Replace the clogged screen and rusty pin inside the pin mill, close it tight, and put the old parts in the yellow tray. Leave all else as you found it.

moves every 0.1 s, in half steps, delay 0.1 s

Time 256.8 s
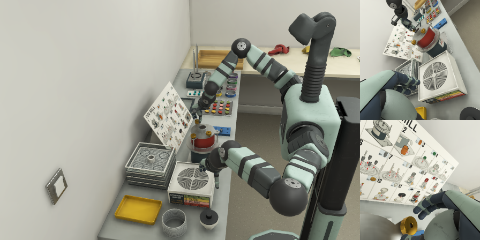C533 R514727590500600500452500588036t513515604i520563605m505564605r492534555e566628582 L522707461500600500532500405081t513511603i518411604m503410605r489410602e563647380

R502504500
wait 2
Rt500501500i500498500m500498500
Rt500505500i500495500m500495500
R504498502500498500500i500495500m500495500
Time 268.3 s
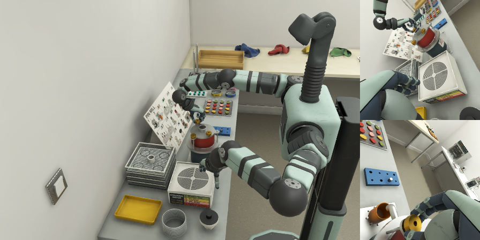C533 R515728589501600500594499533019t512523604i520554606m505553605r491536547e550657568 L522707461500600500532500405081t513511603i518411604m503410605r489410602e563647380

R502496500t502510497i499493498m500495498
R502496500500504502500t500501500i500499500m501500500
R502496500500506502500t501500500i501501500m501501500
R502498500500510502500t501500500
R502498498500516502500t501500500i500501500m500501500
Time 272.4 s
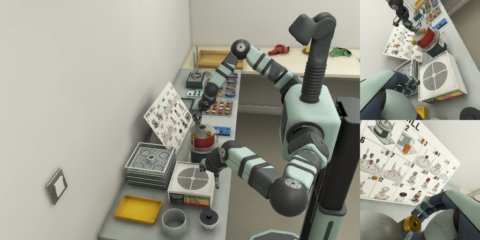C533 R514727590500600500451500587023t513519605i520555606m505554606r492534555e567628583 L522707461500600500532500405081t513511603i518411604m503410605r489410602e563647380

R502498500498484500500t501515497i499493498m500495497r500500498
R502498500498472500500t502521494i499490497m500492496
R502500500498442500500t501513496i499493498m500494497r500500497
R500500500500414500500e566502575
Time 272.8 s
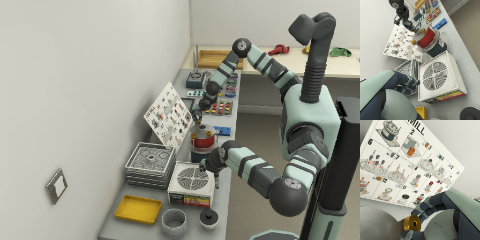C533 R514728590501600500438501578020t513522604i520555605m505554605r492534554e572627588 L522707461500600500532500405081t513511603i518411604m503410605r489410602e563647380

R500500498498400502500t501512497r500500498
R500500498498398500500r500500498
R500500496498394500500t501514497r500500498
R500500496500388502500t501515496i499493498r500500498
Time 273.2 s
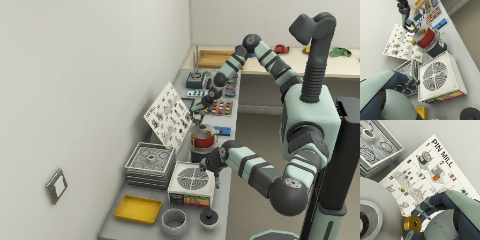C533 R514727590501600499401501511020t513521604i520555605m505553604r492534551e587630604 L522707462500600500532500405081t513511603i518411604m503410605r489410602e563647380

R500500496500384502500t501516496i499492498m500494498r500500498
R500500496500382502500t502518494i498491497m500493497r500500498
R500500496498382500500t502519494r499501498
R502498496498382500500
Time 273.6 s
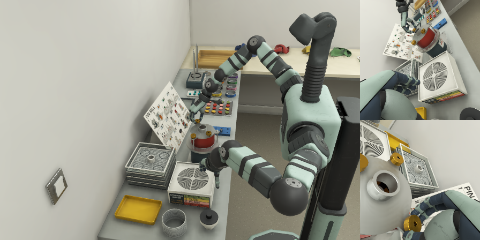C533 R514727590500600500419500442020t513522604i520554605m505553604r492534548e586635605 L522707461500600500532500405081t513511603i518411604m503410605r489410602e563647380

R502498496500382500500
R502498496500382502500
R504498496500382500500i499490497r500501499
R504498496500382500500
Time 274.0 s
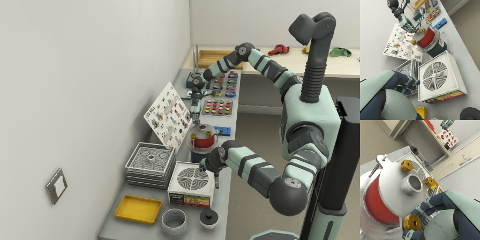C533 R514728589500600500490500400019t514522604i520555605m505553604r491535547e571643597 L522707461500600500532500405081t513511603i518411604m503410605r489410602e563647380

R504496498500384500500
R504496498500384500500e439556436
R504496498500384500500
R504496498500384500500
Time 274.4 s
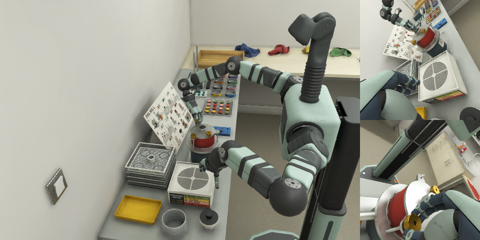C533 R514728589500600499576500435019t514523604i520556605m505554605r491536547e558653585 L522707461500600500532500405081t513511603i518411604m503410605r489410602e563647380

R504496500502384500500t500517495
R504496502502382500500
R504496502502396500500
R502496502502422500500
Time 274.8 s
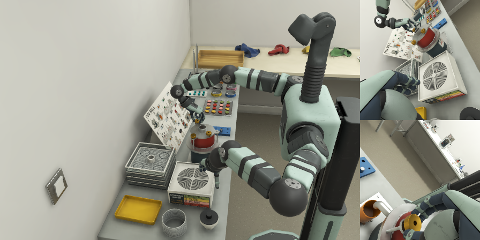C533 R514728589500600500600500503019t513523604i520556605m505554605r491536547e552656572 L522707461500600500532500405081t513511603i518411604m503410605r489410602e563647380

R502496502500452500500
hold
R502496502500496502500
hold
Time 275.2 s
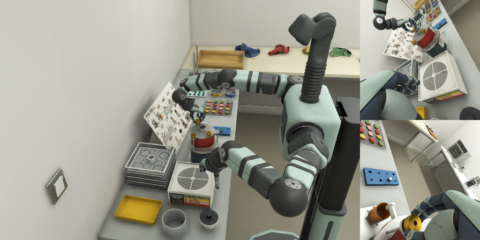C533 R515728589501600500594499533019t512523604i520556605m505554605r491536547e551656568 L522707461500600500532500405081t513511603i518411604m503410605r489410602e563647380

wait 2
Rt501509497i499494498m500495498
R504496500500504502500t500501500i500499500m500499500
R504498500500506502500t500499500i500501500m500501500
R504498500500510502500
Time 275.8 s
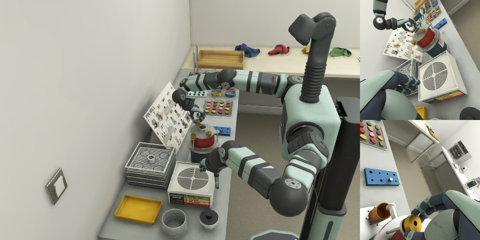C533 R515728589501600500595499532022t512522604i521556606m505555605r491536547e550656568 L522707461500600500532500405081t513511603i518411604m503410605r489410602e563647380

R504498500500518500500t500499500i500501500m500501500
R504498500500530500500
R504500500500564502500t500496500i500504500m500504500
R504500500500598502500t501494500i500506500m500506500r500499504
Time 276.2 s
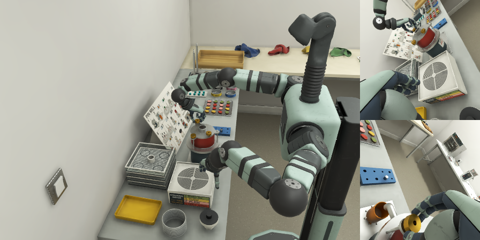C533 R514727589500600500599500516024t512521604i521558606m505557605r491536547e552655572 L522707461500600500532500405081t513511603i518411604m503410605r489410602e563647380

R504500500498614500500t501495500i499505500
R504498500498616500500m500503500r500499504
R502500500500616502500r500499505
R502498498502616502500m500501500
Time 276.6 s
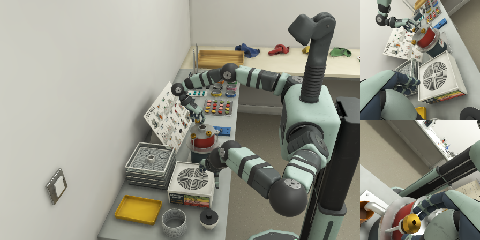C533 R514728588500600500579500439035t512516604i520564606m505563605r491535551e559652585 L522707461500600500532500405081t513511603i518411604m503410605r489410602e563647380

R502498498500616500500r500499503
R500498500500616500500r500500502
R500500502500616500500
R500500502500616502500
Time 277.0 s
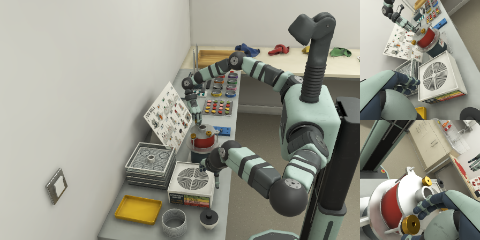C533 R514727588501600500506500400036t512515604i520564606m505563605r491534555e571642598 L522707461500600500532500405081t513511603i518411604m503410605r489410602e563647380

R502500500500616502500
R502500500500616500500e575468540
R502500500500616500500
R500500502502616500500
